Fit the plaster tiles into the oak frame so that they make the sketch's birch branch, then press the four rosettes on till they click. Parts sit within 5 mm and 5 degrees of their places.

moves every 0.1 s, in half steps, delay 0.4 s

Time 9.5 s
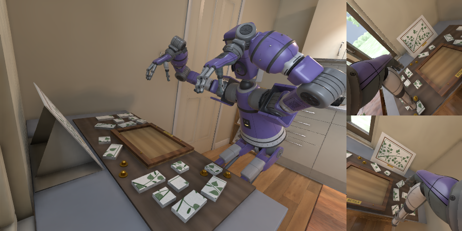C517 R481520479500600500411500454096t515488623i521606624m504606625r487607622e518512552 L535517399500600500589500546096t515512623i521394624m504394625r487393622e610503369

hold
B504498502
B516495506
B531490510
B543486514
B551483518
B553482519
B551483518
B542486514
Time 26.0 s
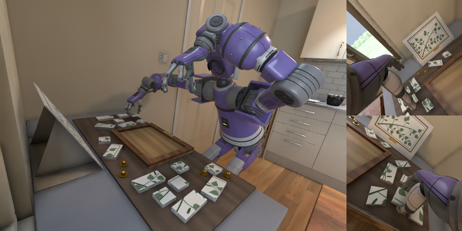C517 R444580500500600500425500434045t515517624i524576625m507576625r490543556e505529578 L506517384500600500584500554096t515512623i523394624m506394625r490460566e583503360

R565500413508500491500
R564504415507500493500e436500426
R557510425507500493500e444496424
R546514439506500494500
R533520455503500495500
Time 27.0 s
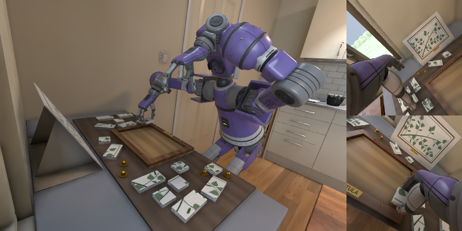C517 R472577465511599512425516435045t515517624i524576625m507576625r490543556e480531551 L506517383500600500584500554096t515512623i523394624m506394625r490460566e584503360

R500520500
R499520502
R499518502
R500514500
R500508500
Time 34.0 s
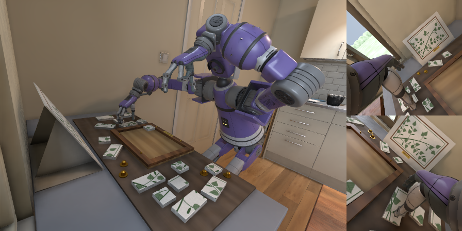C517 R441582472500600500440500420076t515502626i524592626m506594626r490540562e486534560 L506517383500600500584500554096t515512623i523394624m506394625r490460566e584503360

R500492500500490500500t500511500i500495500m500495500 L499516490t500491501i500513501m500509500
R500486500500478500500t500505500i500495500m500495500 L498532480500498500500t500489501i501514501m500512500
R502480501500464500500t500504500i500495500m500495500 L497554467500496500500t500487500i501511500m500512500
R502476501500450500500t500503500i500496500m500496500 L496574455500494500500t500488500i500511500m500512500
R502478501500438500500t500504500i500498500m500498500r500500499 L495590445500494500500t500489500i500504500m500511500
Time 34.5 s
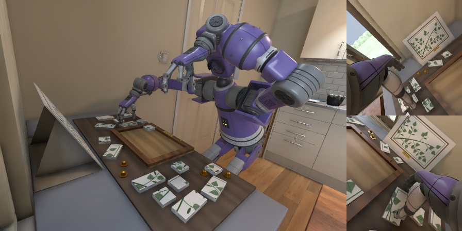C517 R441581472500600500442500419071t515503625i524589625m506589625r490540566e486534560 L506518383500600500584500554096t515510624i523399625m506396625r490460566e584503360

R501484503500430500500t500499500r501500500 L494600439500494500500t500494500i500504500m500505500e534550484
R501490503500428500500t499500500i500499500m500499500 L493606436500494500500t500498500i500501500m500501500e535546487
R502496501500428500500t500505500i500497500m500497500r500500499 L495604437500494500500t500488499i499508499m500505499r500500498
R503502502500426500500t500499500i500499500m500500501r499500500 L494606435499492502500t500499500i500501500m500501500r501500500
R502510504500430500500t500501500m500500501e472506447 L495602437499492502500m500501500r500500501
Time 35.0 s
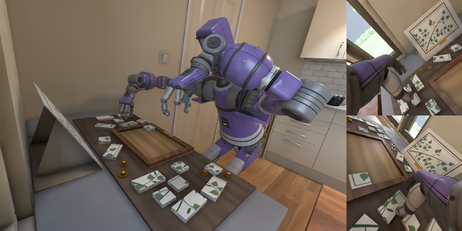C517 R441576472500600500481500402058t515511625i523583625m506583625r490540566e484533558 L505536372500600500582500557061t515491624i524416626m506415625r490460566e588513356

R501516503500430500500t500499500i500501500m500501500e474502443 L495602437500492500500r500500501
R502520501502436501500 L496586443500494500500
R502526501502446501500 L497560453499496502500
R501528503502456501500 L496540462499496502500
R501526503502468501500 L497540472
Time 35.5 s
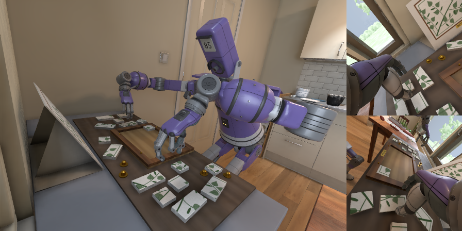C517 R442576473500600499546499411056t515511625i523582625m506583626r490540566e478536547 L503565355501600500578499562055t515488624i524418626m506417625r490460566e595525354

R500520500500478500500 L498544480500498500500
R500514500500486500500 L500536488
L499522494
R500502500 L498510499
hold
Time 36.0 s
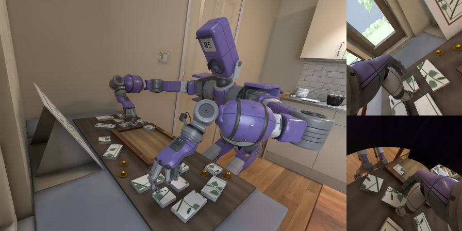C517 R442583474500600500579500438056t515511625i523582625m506583625r490540566e474538535 L502580344501600500576499565056t515489624i524418626m506417625r490460566e596532354

hold
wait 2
R500508500
R499516502501500498500
R499520502
R502518501
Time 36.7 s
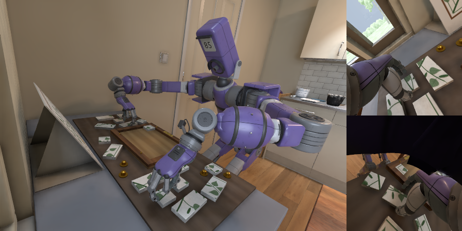C517 R442584473500600500581500442056t515511625i523582625m506583625r490540566e473539533 L502584343500600500576500565056t515489624i524418626m506417625r490460566e596534354

R502512501
R500506500
hold
hold
Rt500502500i500497500m500497500
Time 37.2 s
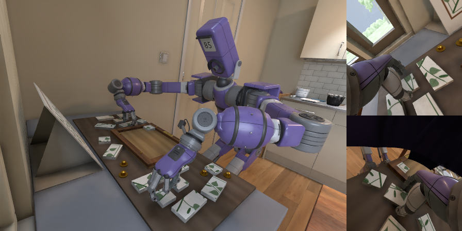C517 R442588474501600500581500442056t515511625i523582625m506583625r490540566e473540533 L502584343500600500576500565056t515489624i524418626m506417625r490460566e596534354

Rt500508500i500492500m500492500
Rt500511500i500488500m500488500
Rt500511500i500488500m500488500
Rt500502499i500500499m500500499
Rt501508498i499500499m500500498r501500498
Rt501514498i499498499m500498498r501500497
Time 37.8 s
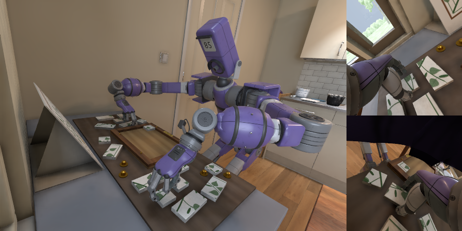C517 R442588474501600500581500442051t515514625i523579625m506579625r490540566e473541533 L502584343500600500576500566056t515489624i524418626m506417625r490460566e596534354

Rt501512499i499495500
R500498500t500511499i500493500m499493499r500500497
R500492500i500492499r500500497
R500486500
R500476500t501512498r500500497
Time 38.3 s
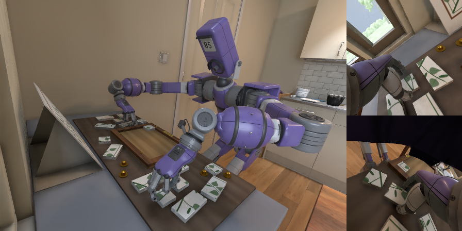C517 R442588474501600500581500442046t515516624i523577625m507577625r490540564e473541533 L502584343500600500576500565056t515489624i524418626m506417625r490460566e596534354

R500470500
R500474500i499495499m500495499r500501497
R500482500
R500490500
Ri500494499r499501499
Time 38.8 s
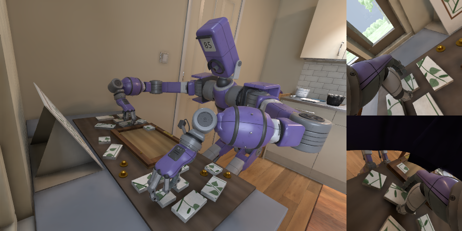C517 R442586474500600500581500442045t515516625i524576625m506576625r490540560e473540533 L502584343500600500576500565056t515489624i524418626m506417625r490460566e596534354

hold
hold
Rr500501499
hold
hold
R509482487e498488499
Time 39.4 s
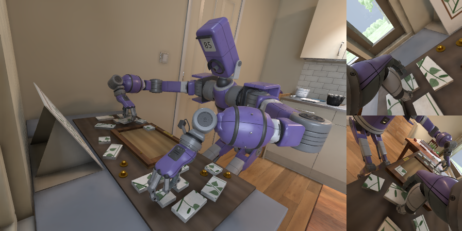C517 R442581474501600500581500442045t515516624i524576625m506576625r489543556e473538533 L502584343500600500576500565056t515489624i524418626m506417625r490460566e596534354

R518466471498502499500e498482496 Le501494498
R531462451498504499500
R544472435497506498500
R555482417495508497500
R560490406494508494500e494506468
R563496401494508494500e495504463
R567498398494508494500e495506456
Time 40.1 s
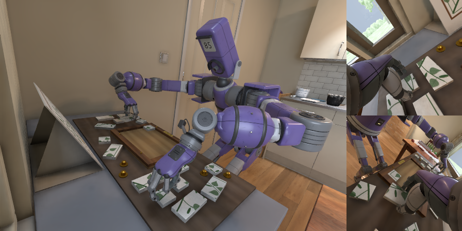C517 R447575466501600499580499440045t515516624i524576625m506576625r490543556e473536532 L502584343500600500576500566056t515489624i524418626m506417625r490460566e596533354

R565500402493510496500e496508455
R566500400492510495500e496510447
R566500400494508494500e498510440
R565502399494508494500e501508435
R562502402494510494500e505506437
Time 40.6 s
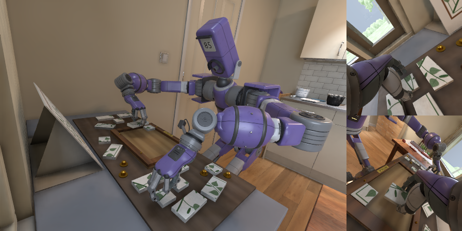C517 R464573440505600495575493434045t515516624i524576625m506576625r490543556e471537523 L502584343500600500576500566056t515489624i524418626m506417625r490460566e596533354

R560506410493510496500e506510438
R552510422495508497500e508510443
R541516436495506497500e508510453
R531520451495504497500
R522522466497502498500
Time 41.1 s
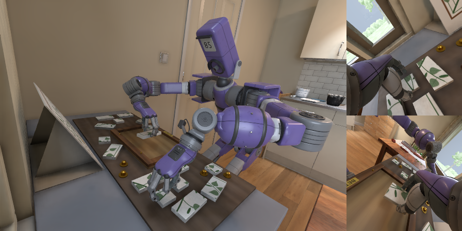C517 R482574413510599490569486429045t515516624i524576625m506576625r490543556e471539506 L502584343500600500576500566056t515489624i524418626m506417625r490460566e596533354

R512516481498502499500
R505512492
R501514498
R500518500
R500520500
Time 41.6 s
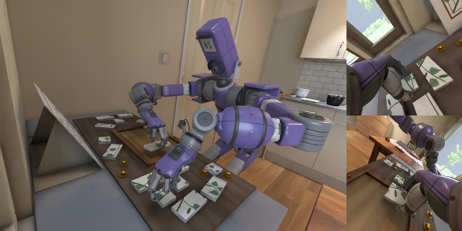C517 R491578399512598486565482426045t515516624i524576625m506576625r490543556e473542495 L502584343500600500576500566056t515489624i524418626m506417625r490460566e596533354

R500520500
R500518500
R500514500
hold
hold
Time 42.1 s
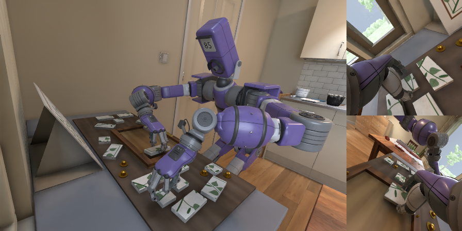C517 R492583399512598486565482426045t515516624i524576625m506576625r490543556e474544494 L502584343500600500576500565056t515489624i524418626m506417625r490460566e596533354

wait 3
R499502494500502500500
R496504491
R498504492
R499504494t500509499i499496499m500497499
Rt500503500i500499500m500499500
